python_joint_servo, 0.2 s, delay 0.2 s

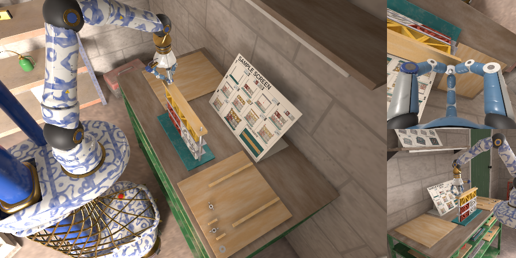R joints -44 27 -28 100 14 58 -72, 485 174 253, 0 -1 -100, 11 99 -1, 18, tips 0 -18 132, 14 8 132, -14 8 132. Torso joints 583. Base. Camera 202 -577 992, 28 51 -81, 88 -48 0
arm.servo_j([-0.767, 0.465, -0.484, 1.738, 0.241, 1.004, -1.263])
arm.gripper.move(0.018)
arm.move_thumb(0.000, -0.018, 0.132)
arm.move_index(0.014, 0.008, 0.132)
arm.move_middle(-0.014, 0.008, 0.132)
torso.move(0.583)
base.move(0.000, 0.000, 0.000)

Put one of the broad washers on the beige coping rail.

arm.servo_j([-0.763, 0.475, -0.479, 1.745, 0.246, 0.988, -1.266])
arm.gripper.move(0.003)
arm.move_thumb(0.000, -0.016, 0.131)
arm.move_index(0.011, 0.005, 0.130)
arm.move_middle(-0.011, 0.006, 0.130)
